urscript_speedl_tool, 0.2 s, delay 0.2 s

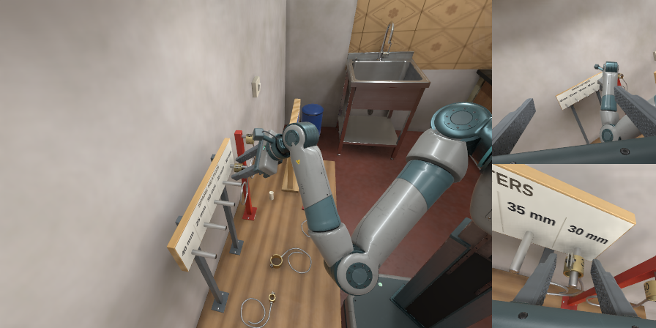R -75 510 559, -69 65 33, 21 -26 94, 56. L 399 218 30, -80 7 60, 60 22 77, 128. Camera 973, -6 66 75, 100 10 0

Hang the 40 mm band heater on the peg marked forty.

speedl(in_tool([0.002, 0.001, -0.093, 0.00, 0.00, 0.00]), a=5) # right
rq_move(144) # right
speedl(in_tool([0.000, 0.000, 0.000, 0.00, 0.00, 0.00]), a=5) # left
rq_move(0) # left
